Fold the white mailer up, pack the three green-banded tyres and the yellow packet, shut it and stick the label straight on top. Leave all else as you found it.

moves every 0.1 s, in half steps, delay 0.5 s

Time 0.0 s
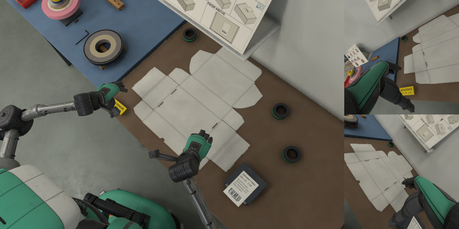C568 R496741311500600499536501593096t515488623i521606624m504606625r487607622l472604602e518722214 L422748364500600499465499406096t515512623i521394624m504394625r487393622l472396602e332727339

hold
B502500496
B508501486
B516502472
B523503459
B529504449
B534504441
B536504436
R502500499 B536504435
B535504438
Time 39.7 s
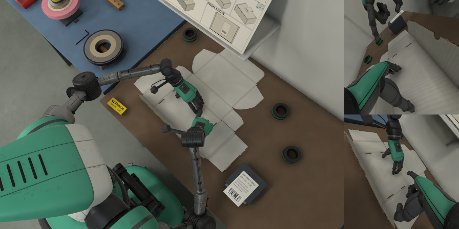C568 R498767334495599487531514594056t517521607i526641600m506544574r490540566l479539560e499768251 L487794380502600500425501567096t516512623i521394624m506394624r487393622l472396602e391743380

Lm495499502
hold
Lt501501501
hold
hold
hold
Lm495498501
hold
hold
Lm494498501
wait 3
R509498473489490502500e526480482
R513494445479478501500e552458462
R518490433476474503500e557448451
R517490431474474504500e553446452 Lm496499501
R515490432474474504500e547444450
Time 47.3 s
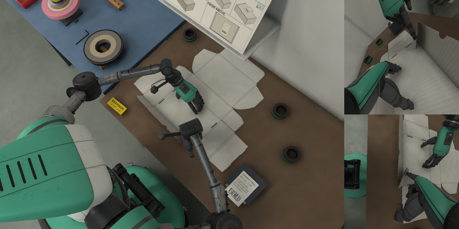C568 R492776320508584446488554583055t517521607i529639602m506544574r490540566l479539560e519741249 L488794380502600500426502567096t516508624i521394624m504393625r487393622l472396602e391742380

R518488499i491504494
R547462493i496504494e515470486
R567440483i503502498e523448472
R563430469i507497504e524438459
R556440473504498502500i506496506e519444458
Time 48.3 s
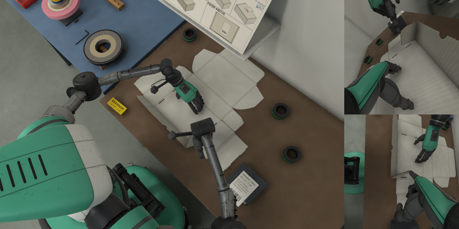C568 R503764316508584447488554583059t517521607i522646594m506544574r490540566l479539560e523732244 L488794380502600500426502567096t516508623i521394624m504394625r487393622l472396602e391742380

R561532566533484508500
R560542564530484507500
R560552560529486508500
R557566555529488508500
R553576549527488509500
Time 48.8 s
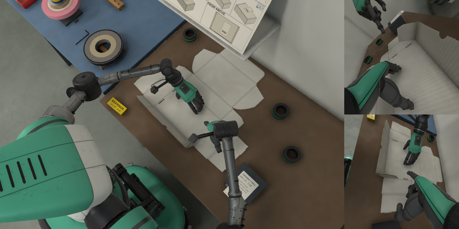C568 R517763325508593465476536590057t517521607i526641600m506544574r490540566l479539560e524730240 L488794380502600500426502567096t516508623i521394624m504394625r487393622l472396602e391742380

R554584547527488509500
R548584541524490509500
R536574532518494506500
R521562523509496504500
R509552511
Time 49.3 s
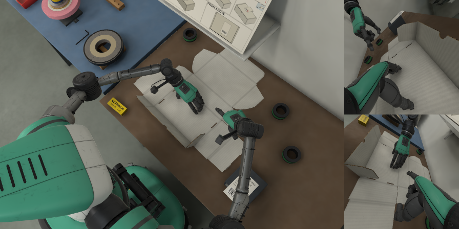C568 R532775342502600493462508592056t517521607i526641600m506544574r490540566l479539560e521738246 L488794380502600500426502567096t516508623i521394624m504394625r487393622l472396602e391742380

R503538505
R501520502
hold
Lm498504503
hold
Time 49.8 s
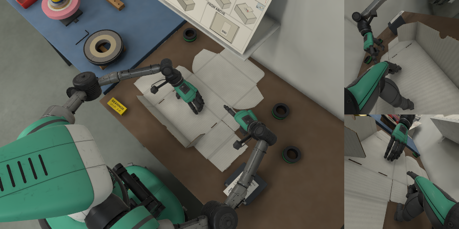C568 R543794352494599510455489588056t517521607i526641600m506544574r490540566l479539560e515745258 L488794380502600500426502567096t516508623i521394624m504394625r487393622l472396602e391742380

R501510502501500502500
hold
hold
hold
Lm498504501
hold
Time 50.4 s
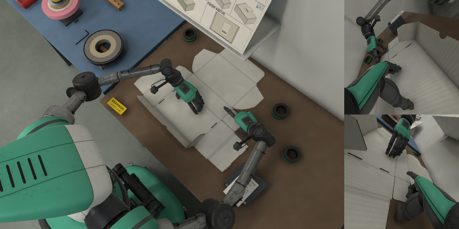C568 R543798352495599510454488588056t516521606i526641600m506544574r490540566l479539560e514746259 L488793380502600500426502567096t516508624i521394624m504394626r487393622l472396602e391742380

hold
hold
hold
hold
Lm498505502
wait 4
R495508510491500496500
R489508516484500493500
R485506518488500496500
R488502514
R493498511
R494492509504500502500
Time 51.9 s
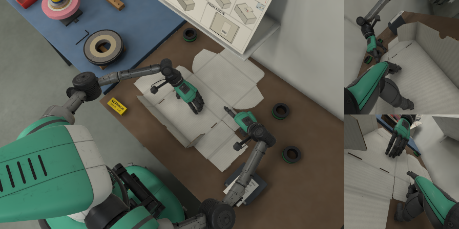C568 R543798352495599510455489588056t517521606i526641600m506544574r490540566l479539560e514746260 L488794379502600500425502567096t516508624i521394624m504393625r487393622l472396602e391743380

R495478508509500504500
R494468509513500506500
R491460512517500508500e506498482
R487456517518500510500e505498485 Lm498503503
R480454524518500510500
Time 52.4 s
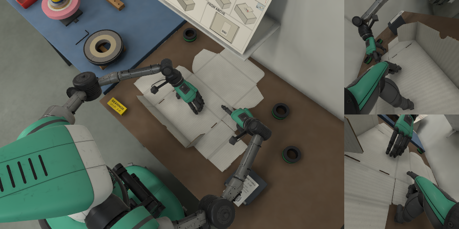C568 R541798354498600503454497589059t515518607i526641600m506544574r490540566l479539560e514744262 L488794379502600500426501567096t516508624i521394624m504394625r487393622l472396602e391742380

R471456534515500510500
R456460550 Lt500502500m499502502
R442470566 Lt499504500
R434494575
R434520575 Lt500502500m499502501
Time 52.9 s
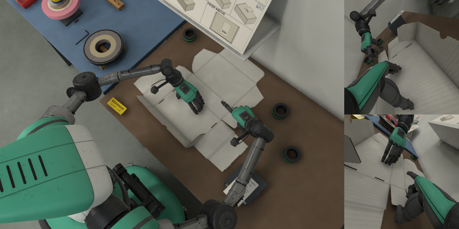C568 R539788356492598516455482588060t515518607i526641600m506544574r490540566l479539560e515745257 L488793379502600500425502567096t516508624i521394624m504395625r487393622l472396602e391742380

R442546566 Lt500501500
R453558557
R465562542
R477558528
R490538515
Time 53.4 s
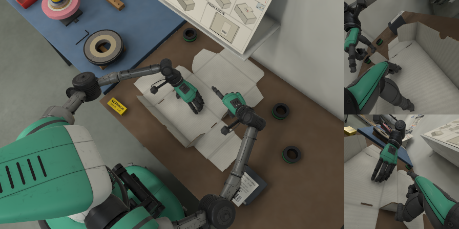C568 R527777368489597521456476586054t516523606i526641600m506544574r490540566l479539560e513743264 L487793380502600500425502566096t515511623i521394624m504394626r487393622l472396602e391742380

Lm499503502
hold
hold
R503504501
hold
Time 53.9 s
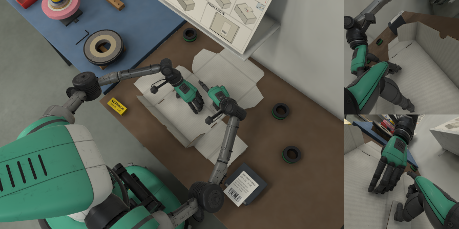C568 R515791381489597521456476586056t516521606i526641600m506544574r490540566l479539560e505747274 L488794380502600500425502566096t515512623i521394624m504393625r487393622l472396602e391742380

R503506501
hold
hold
hold
R515462491495498499500e521476492
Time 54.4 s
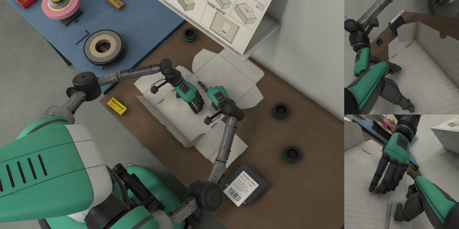C568 R515793382489597522456476586056t517521606i526641600m506544574r490540566l479539560e505748274 L488794380502600500425502566096t515512623i521394624m504393625r487393622l472396602e391742380

R528422476490498495500
R541406463484500493500
R546420453480500491500
R548442440481498493500
R547468427487496494500
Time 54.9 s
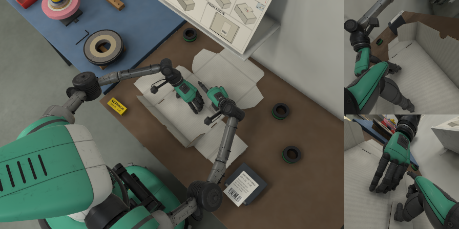C568 R515793381489597522456476586056t517521606i526641600m506544574r490540566l479539560e505748274 L488794380502600500425502566096t515512623i521394624m504393625r487393622l472396602e391742380

R543492413495494499500 Lt499500500
R540510403498492501500 Lm498503502
R539518399501492502500e520512413
R539522402502492503500e514508415
R539530406502492503500
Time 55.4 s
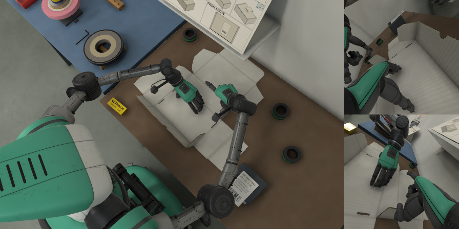C568 R525773370496600508454491588056t517521607i526641600m506544574r490540566l479539560e514737269 L488794380502600500425502566096t515512623i521394624m504393625r487393622l472396602e391742380

R537544414502492503500
R535562427502496503500
R534576440502498503500
R528576457502500503500
R520570471
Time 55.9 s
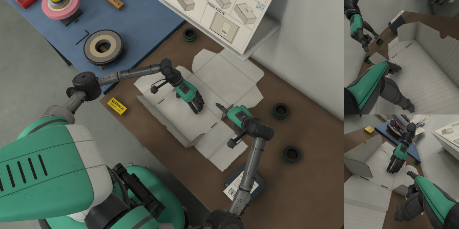C568 R535774344497600507448492585056t517521607i526641600m506544574r490540566l479539560e520740247 L488794380502600500425502566096t515512623i521394624m504394625r487393622l472396602e391742380

R511558487
R503544498 Lt501500500
R502526503500500500500
hold
hold
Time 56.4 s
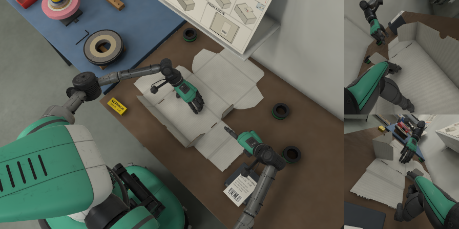C568 R544790326494599510445488583056t517521607i526641600m506544574r490540566l479539560e518745234 L488794380502600500425502566096t515512623i521394624m504394625r487393622l472396602e391742380

hold
R495512510491500496500
R487512517486500492500 Lm499503502
R485510521490498495500
R485506518 Lt500499500
